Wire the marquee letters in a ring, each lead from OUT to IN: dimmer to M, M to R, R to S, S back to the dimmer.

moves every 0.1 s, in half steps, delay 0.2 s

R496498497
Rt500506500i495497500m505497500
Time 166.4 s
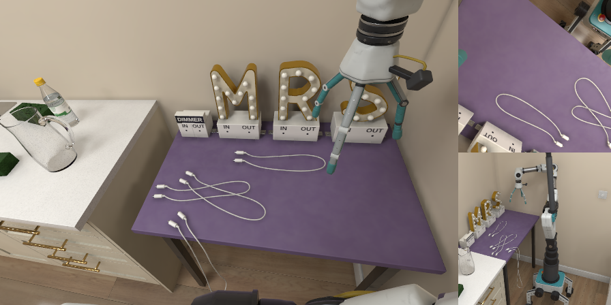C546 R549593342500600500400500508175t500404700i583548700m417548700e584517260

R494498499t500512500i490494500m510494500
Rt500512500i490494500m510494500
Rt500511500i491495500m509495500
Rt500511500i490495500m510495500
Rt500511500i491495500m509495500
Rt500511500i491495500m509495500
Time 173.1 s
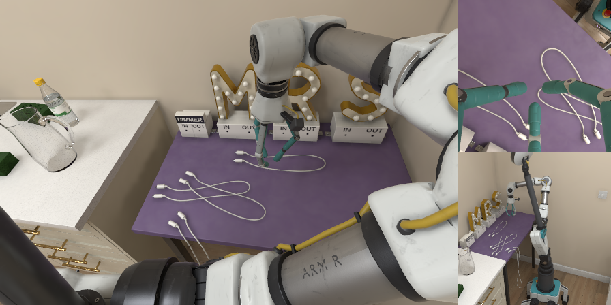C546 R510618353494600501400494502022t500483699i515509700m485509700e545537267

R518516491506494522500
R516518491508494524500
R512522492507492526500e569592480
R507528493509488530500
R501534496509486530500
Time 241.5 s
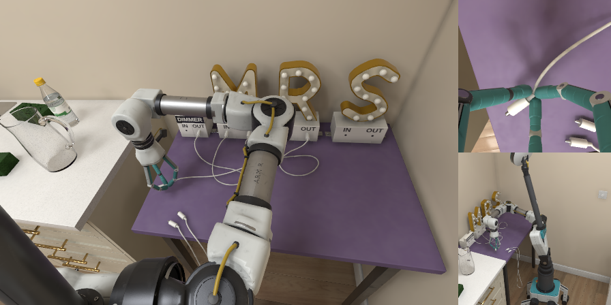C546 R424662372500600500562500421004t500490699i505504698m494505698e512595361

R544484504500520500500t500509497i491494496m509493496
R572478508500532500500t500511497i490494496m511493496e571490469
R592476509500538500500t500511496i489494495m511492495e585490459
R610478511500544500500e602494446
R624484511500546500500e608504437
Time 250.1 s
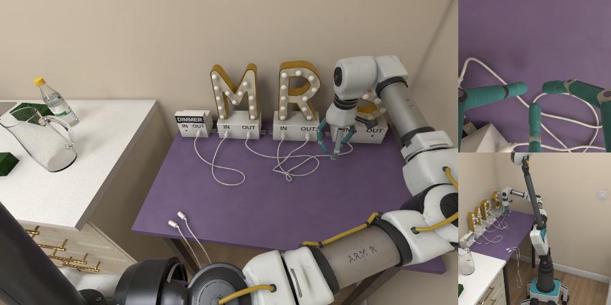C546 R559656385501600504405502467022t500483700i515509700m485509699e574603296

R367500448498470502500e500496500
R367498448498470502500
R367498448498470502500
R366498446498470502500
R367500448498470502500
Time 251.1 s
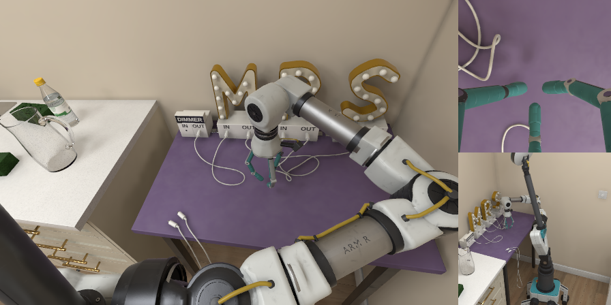C546 R504657364500600502428501430022t500483700i515509700m485509699e570599306

R367500448498468502500
R365498448500470502500e444476589
R367498448500470500500
R367500448500470500500
R367500448498470500500
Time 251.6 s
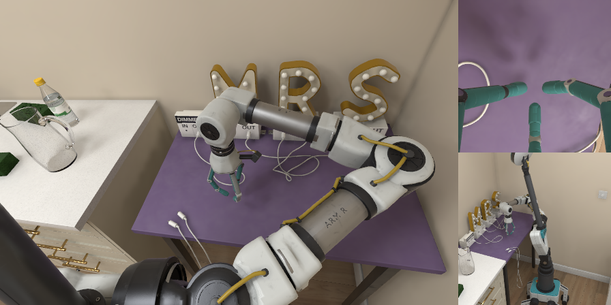C546 R476657353500600501446501416022t500483700i515509700m485509699e559594325

R367500448498470502500
R371498449498470502500e395476592
R381498453498470502500e395478580
R398498460500472500500e404480565
R418500468500476500500e422488548
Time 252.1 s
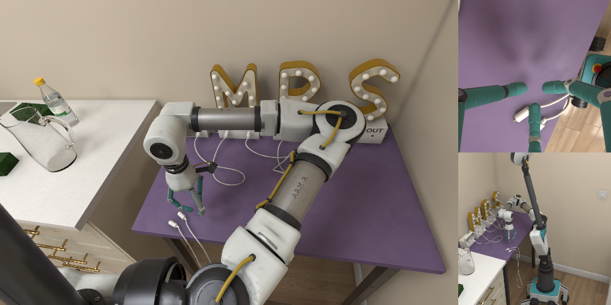C546 R449657342500600500466500406022t500483700i515509700m485509699e536588347

R443500477500482500500
R468498486
R487498493
hold
hold
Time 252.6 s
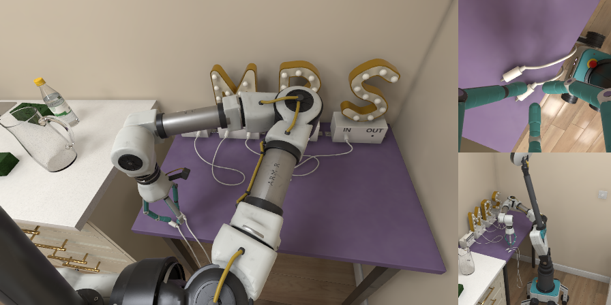C546 R437657338500600500477500403022t500483700i515509700m485509699e524586354

R507514507
R513530515
R520544522
R520548522
R515546519500502500500
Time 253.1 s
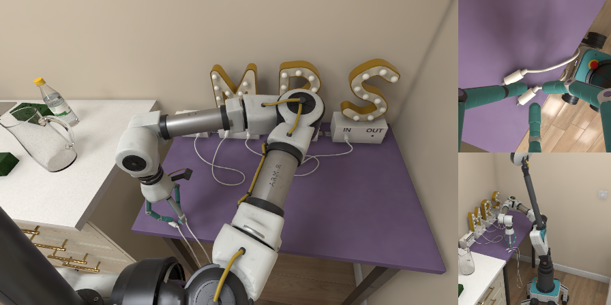C546 R439661340500600500477500403022t500483700i515509700m485509699e526589354

R510542512
R503538507
R500530502
R498518498
R498508498
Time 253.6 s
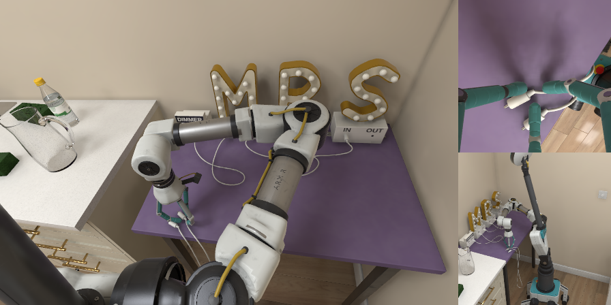C546 R442670343500600500477500403022t500483700i515509700m485509699e529595353

hold
Rt500503500i498499500m502499500
Rt500505500i496498500m504497500
hold
Rt500505500i496498500m504497500
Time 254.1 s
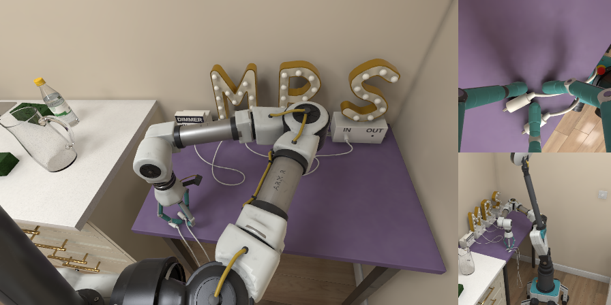C546 R442671343500600500477500403018t500485700i514508699m487508699e529595354

Rt500501500i496498500m500499500
Rt500504499i496498499m505497499
Rt500508497i491495496m510494496
hold
Ri495497498
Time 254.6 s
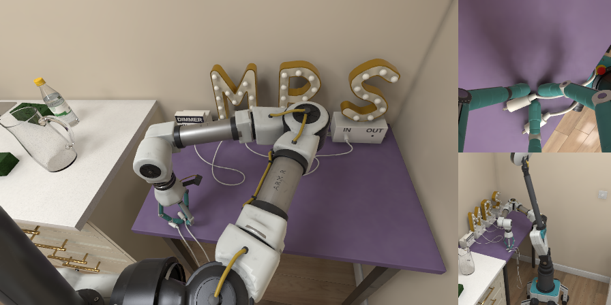C546 R441671343500600500477500403007t500490699i507504698m491506699e529596354

hold
Rm507496498
R498494498
R498486498
R498472500
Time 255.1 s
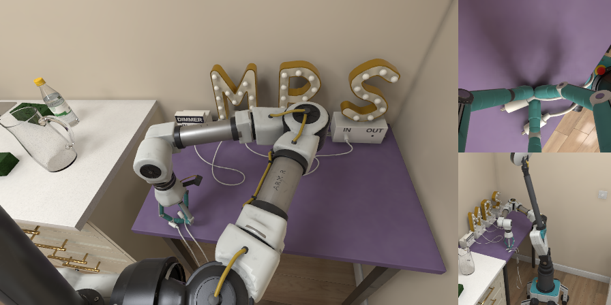C546 R442671343500600500477500403004t500492698i506503697m491505698e529596354

R498458500
R498450500
R498448498
R498462498
hold
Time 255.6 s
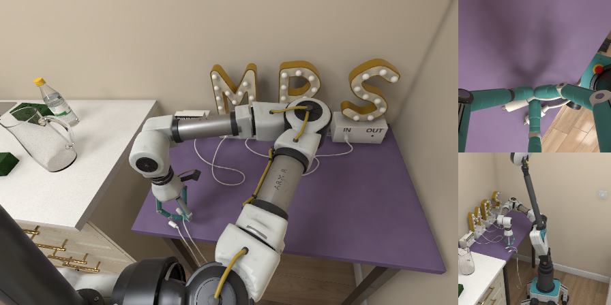C546 R442664343500600500477500403004t500492698i506503697m491505698e529592353

R496492497t500502500i498500500m504497499
Rt500501500i499500500m503498499
hold
Rt500502500m504497499
hold
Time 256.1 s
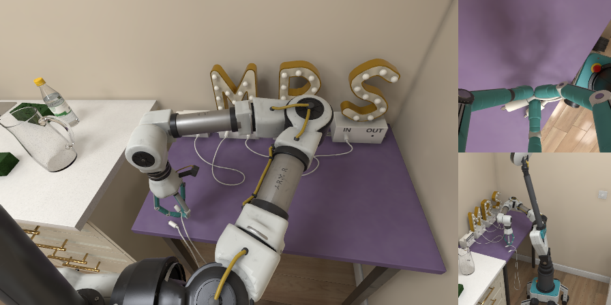C546 R442661343500600500477500403005t500491698i506503698m491506699e529590353

Ri498499499m505497498
R514494503500502500500t500505498i494498498m508495497
R533488508500506500500t500506498i494497498m509494497
R560482515502510502500i494497498e573504449
R581478522502516502500e593504430
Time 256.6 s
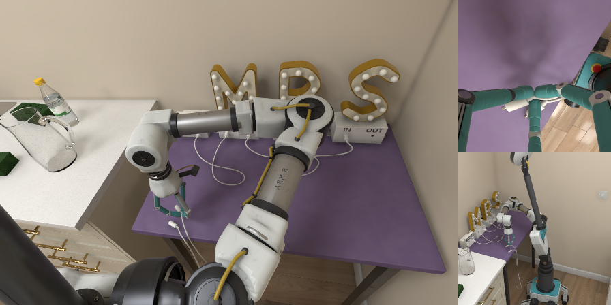C546 R444661344500600500476500403003t500492698i506503698m491505699e532591351

R601478525502518500500i494497498e606510414
R615482528502520500500e608520400
R623488529500518500500e606528392
R629494529500518500500e600528382
R631498529500518498500
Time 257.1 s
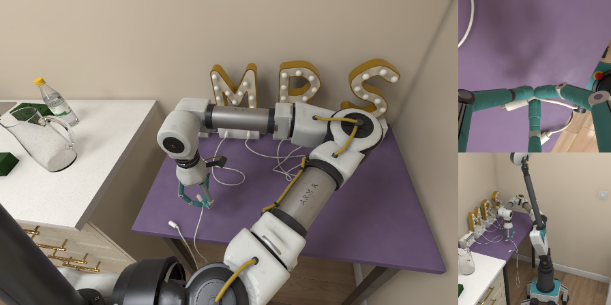C546 R465657350498600501464500407003t500492698i505503698m491505699e552593334

R631500529502520498500
R631500527502520498500
R629500527502520500500
R631500529502518498500
R631500529502518498500
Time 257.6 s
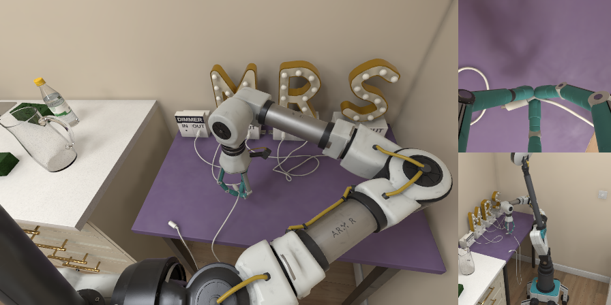C546 R493657356498600502451500413003t500492698i505503698m491505699e569599309

R631500529502518498500
R631500527502518498500
R629498527502520498500
R629498529502520498500
R629500529502520498500
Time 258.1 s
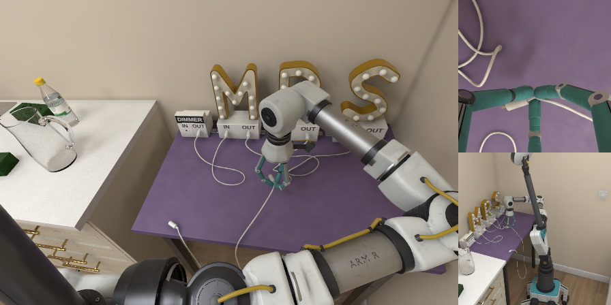C546 R521658363498600503440501420003t500492698i505503698m491505699e575604291

R631500529502518498500
R631500529502518498500
R631498529502518498500
R631500529502520498500
R631500529502520498500
